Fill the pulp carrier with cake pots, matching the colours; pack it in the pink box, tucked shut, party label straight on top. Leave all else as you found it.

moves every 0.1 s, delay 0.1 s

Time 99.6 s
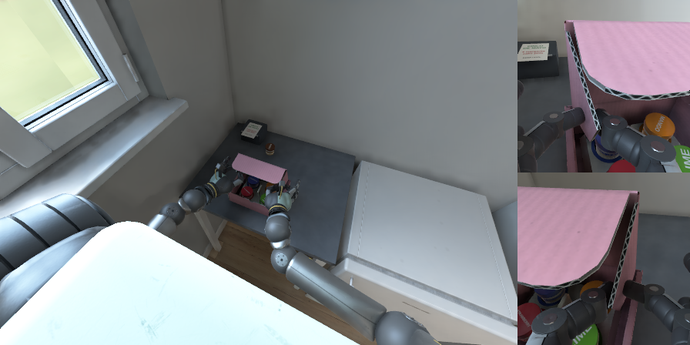C552 R521664356507540591600499493001t500505641i523578645m500524644r477578645e576629242 L486661375565527571574500433002t500496642i523422645m500476645r477418644e409627255 E526552

R500516491499493501500 L497515492500507500500
R501515492499494500500e513498494 L497514494500506501500
R501514493500495500500e511498496 L498513495500506501500
R501513495500496500500t500507496m500489498 L499512495499505500500
R500512496500497501500 L499510496t500492495m500513497
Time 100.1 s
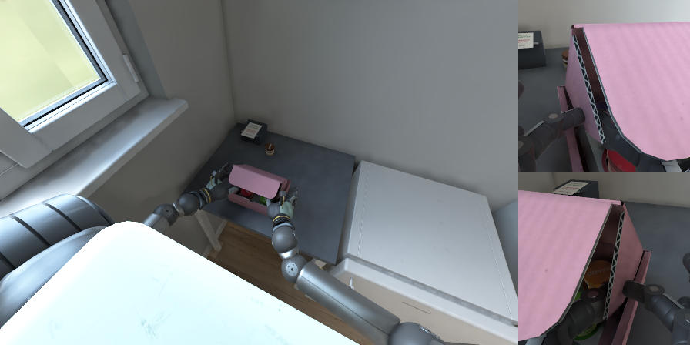C552 R521671352498540591600499503001t500505642i523577645m500524644r477577645e581629238 L483669372572527564567501425002t500496642i523422645m500476645r477418644e406625258 E526552

R500506497500498501500 L501505498500502500500
L502501498
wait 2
Rt500506496m500492498
R500501499t500502499m500498500
R500501498t500499500m500501500
R499500496
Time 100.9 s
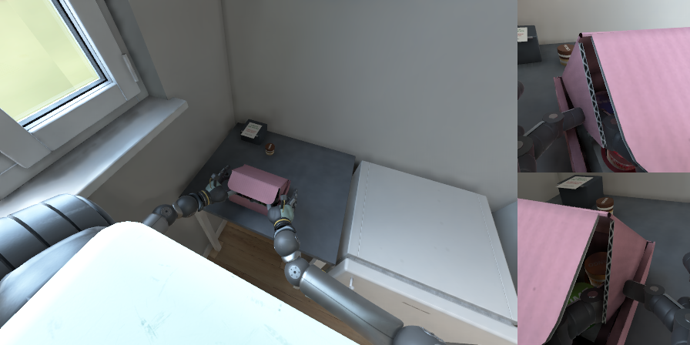C552 R521673351496540591600500505002t500505642i523577645m500525645r477577645e581629237 L483671371573527563565500424002t500496642i523422645m500476645r477418644e406625258 E526552

R496500487t500498500 Lt500491494
R494500476m500501500
R502498466t500496500m500502500e511502482
R513494461t500488501i500509495m500507500r500509495e522498478
R526490462499498499500t500479502i500516491m500511501r500516491e535493475 Lm500512498
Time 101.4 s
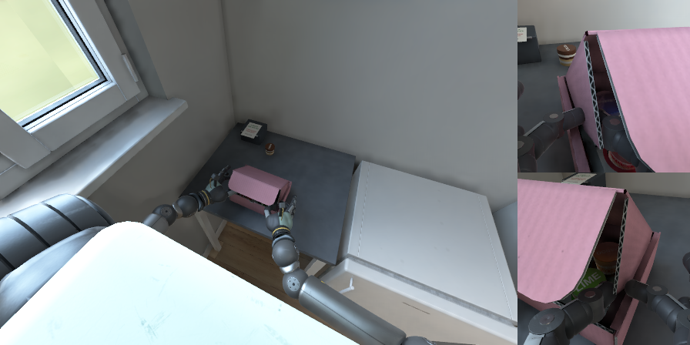C552 R521673340495541591600500505008t500502642i523578645m500528645r477578645e586630229 L483671371573527563565500424001t500495641i523422645m500477645r477418644e406625258 E526552

R532485467497495497500t500476502i500520488m500514501r500520488e545486476
R526473476493489495500t500474502i500516489m500514501r500516489e551476487
R513462486490484494500t500477501i500511492m500511501r500511492e550468500
R500462499490484494500i500506495m500506501r500506495e539469516
R490469510491486495500i500504497m500502500r500504497e523474529
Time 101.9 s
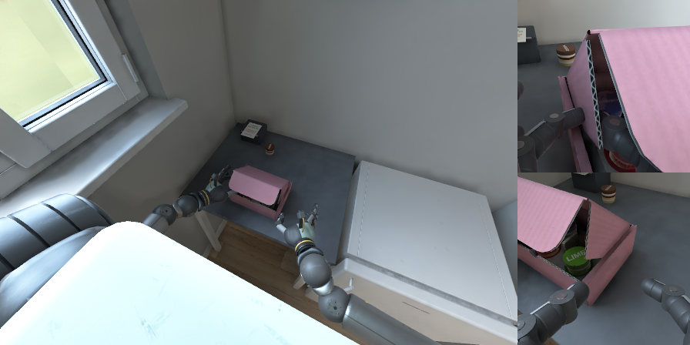C552 R531660327483552584597495523056t500471645i523600631m500545647r477600631e609618225 L483671371573527563565500424001t500495641i523422645m500476645r477418644e405625258 E526552

R485472517492488496500t500495500m500499500e511480534
R482475520492488496500i500501499m500498500r500501499
R479478523491487496500m500497500
R477477525491486496500m500497500
R474475527491485495500m500496500e464494554
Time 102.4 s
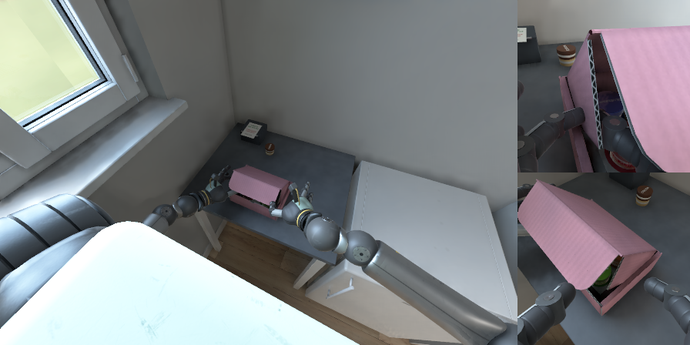C552 R521647338470565570589493545062t500465645i523602630m500544647r477602630e607611246 L483671371573527563565500424001t500495641i523422645m500477645r477418644e405625258 E526552

R471475529491482494500e456492556
R469479529492480493500m500497500
R472483524495481494500m500497500
R479487519497484495500m500496500
R488492511499489497500 Lt500491494m500511498
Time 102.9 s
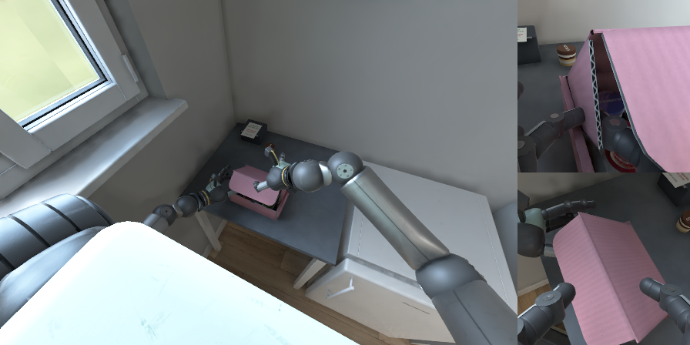C552 R506636353457576549569492572058t500464645i523602629m500540647r477602629e590601271 L483671371573527563565500424001t500495641i523422645m500477645r477418644e406625257 E526552

R495495504500494499500m500496500
hold
Rm500497500
hold
Rm500498500
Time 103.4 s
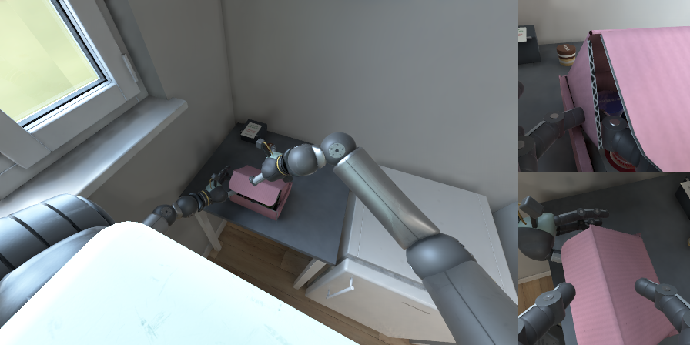C552 R504635355455577545563491577053t500464645i523602629m500535647r477602629e588599274 L483671371573527563565500424001t500495641i523422645m500476645r477418644e405625257 E526552

hold
R500500500
hold
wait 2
R502512499499501500500 Lt500495497m500506499
R502525500498502500500 L500500498t500499500m500501500
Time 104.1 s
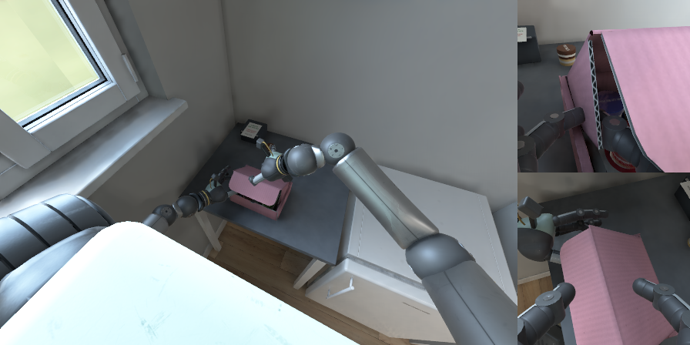C552 R503635356455577545563491577052t500464645i523602629m500535647r477602629e587600273 L483671371573527563565500424001t500495641i523422645m500476645r477418644e405625257 E526552

R503533500498502501500 L497500491t500501500m500499500
R502533501498502502500 L492499482e490493488
R503530500498502501500 L483498476t500501500
R502526499498502501500 L474497477t500502500m500501500
R501516498e499502498 L468494488t500510501i500491495m500495500r500492495
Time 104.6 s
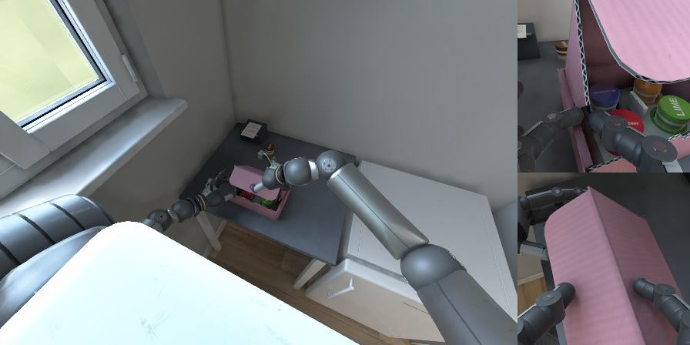C552 R504652356455578544566496575053t500464645i523602629m500535647r477602629e585606269 L477671363573528562565500424004t500496641i523422645m500475645r477418644e400620250 E526552

R501506499500501500500 L467492500t500519503i500486492m500491501r500488493
R501503501504501498500 L473492506t500523503i500484490m500487501r500485489
R501507500508500496500 L481494506t500525503i500487491m500487501r500489492
R501508500511500495500 L490496502t500522501i500490493m500490500r500491493
R501509500512500495500 Lm500495500r500493495
